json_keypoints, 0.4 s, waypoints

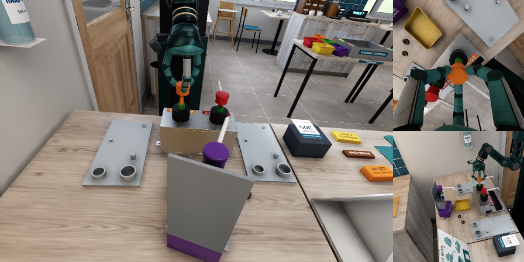R 360 -29 244, 0 0 -100, -100 -10 0, 34, tips 0 -25 151, 21 12 152, -22 13 151. Base. Camera 898 -80 505, -77 15 -62, 12 99 10
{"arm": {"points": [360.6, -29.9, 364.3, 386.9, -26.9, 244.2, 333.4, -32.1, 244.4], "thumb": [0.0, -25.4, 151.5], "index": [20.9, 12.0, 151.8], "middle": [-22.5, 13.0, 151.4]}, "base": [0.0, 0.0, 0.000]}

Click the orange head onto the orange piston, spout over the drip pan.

{"arm": {"points": [359.5, -31.9, 357.6, 379.1, -29.6, 237.7, 340.9, -33.7, 237.6], "thumb": [0.0, -9.1, 144.4], "index": [-0.3, -0.1, 140.6], "middle": [-1.4, -0.1, 140.3]}}
